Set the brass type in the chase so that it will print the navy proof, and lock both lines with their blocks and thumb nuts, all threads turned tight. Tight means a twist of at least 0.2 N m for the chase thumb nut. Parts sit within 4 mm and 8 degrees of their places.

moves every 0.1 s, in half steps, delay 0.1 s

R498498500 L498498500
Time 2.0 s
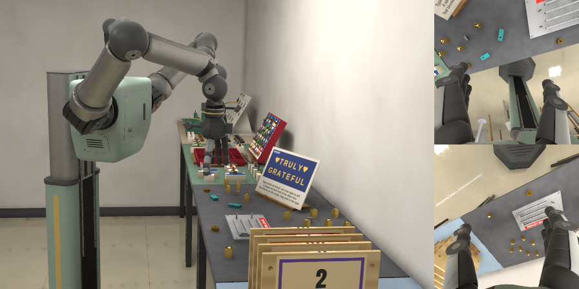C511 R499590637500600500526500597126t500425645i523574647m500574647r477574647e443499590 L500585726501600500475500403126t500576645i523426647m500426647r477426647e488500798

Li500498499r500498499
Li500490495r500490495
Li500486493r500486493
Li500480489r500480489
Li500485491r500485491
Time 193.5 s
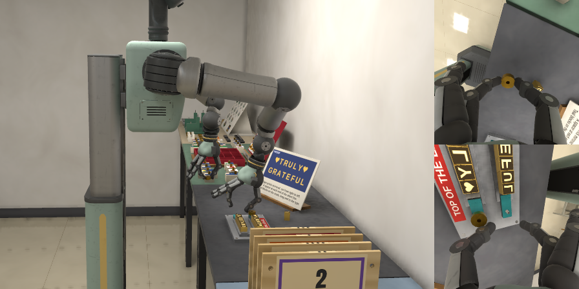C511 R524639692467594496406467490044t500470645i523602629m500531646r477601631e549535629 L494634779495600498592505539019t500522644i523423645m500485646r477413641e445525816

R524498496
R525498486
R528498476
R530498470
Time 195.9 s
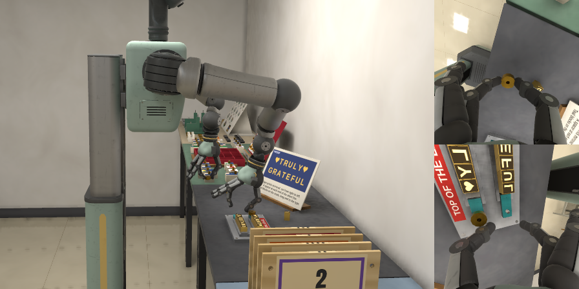C511 R524639692467594496406467490044t500469645i523602629m500531646r477601631e549535629 L494634779495600498592505539019t500522644i523423645m500485646r477413641e445525816

R524498498t500498500e501488510
R523500486
R518498475t500498500
R513498467
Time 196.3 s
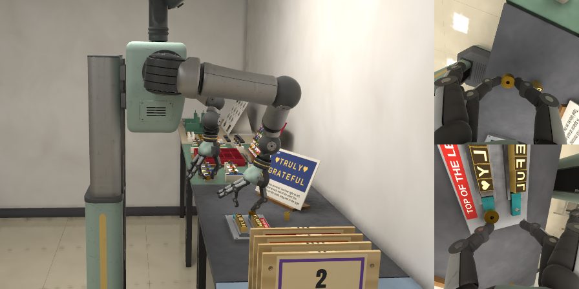C511 R529639690467594497406467490046t500467645i523602629m500531646r477601631e550533628 L494634779495600498592505539019t500522644i523423645m500485646r477413641e445525816

R503500462
R491500463
R480500468t500504500
R474500478t500505500
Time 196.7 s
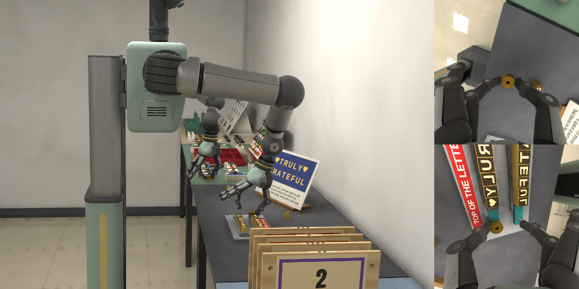C511 R530639684468595497406468490050t500463645i523602629m500531646r477601631e550533623 L495634779495600498592505539019t500522644i523423645m500485646r477413641e445525816

R467500489t500506499
R466500501t500507499
R467498511t500507499
R472498524t500507499
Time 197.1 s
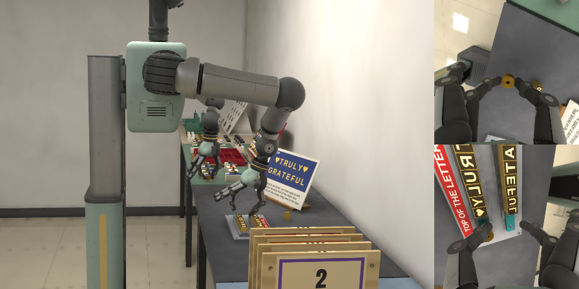C511 R524639682468595496406467491046t500467645i523602629m500531646r477601631e550534621 L495634778495600498592505539019t500522644i523423645m500485646r477413641e445525816

R484498531t500504500
R493500534
R502500530t500498501
R510498525t500497500
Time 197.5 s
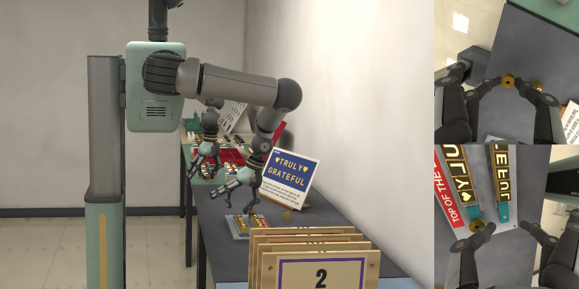C511 R522639689467594496406467490042t500472644i523602629m500531646r477601630e549535627 L494634779495600498592505539019t500522644i523423645m500485646r477413641e445525816

R517498517t500496500
R521498508
R524498496
R523498486
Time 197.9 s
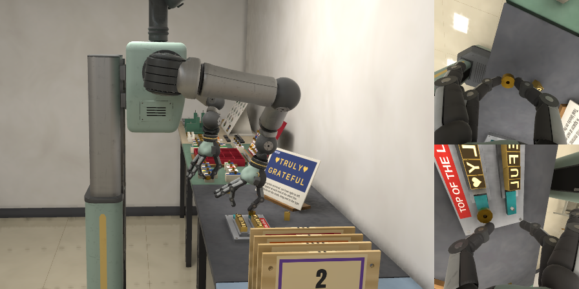C511 R526639692467594496406467490045t500468645i523602629m500531646r477601630e549535630 L494634779495600498592505539019t500522644i523423645m500485646r477413641e445525816

R518500477
R513500467
R503500460
R491500459t500501500
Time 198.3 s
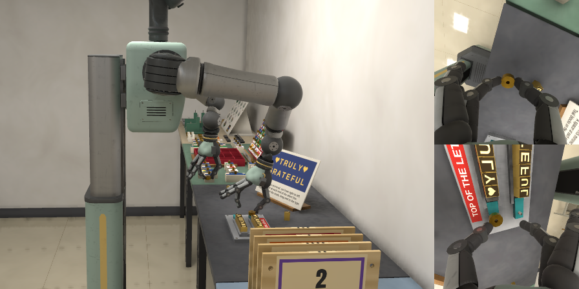C511 R531639687468595497406468490049t500464645i523602629m500531646r477601630e550533625 L495634779495600498592505539019t500522644i523423645m500485646r477413641e445525816

R477500466t500504500
R468498477
R463498489t500506500
R460498501t500507500
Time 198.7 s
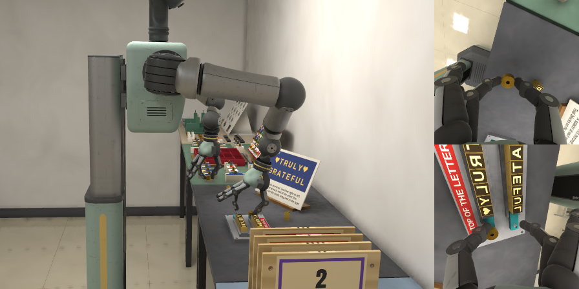C511 R527639682468595496406468490050t500463645i523602629m500531646r477601630e551534620 L495634778495600498592505539019t500522644i523423645m500485646r477413641e445525816

R465500513
R472500520t500503500
R482498525t500500499
R494498528t500499500e495496534
